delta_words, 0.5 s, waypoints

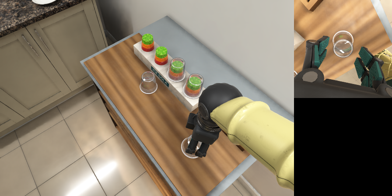R 139 575 177, 0 100 0, -33 0 -95, 74. Camera 1566, -3 87 49, 100 3 0

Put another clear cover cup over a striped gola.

R down 25 away 1 tipaway 0
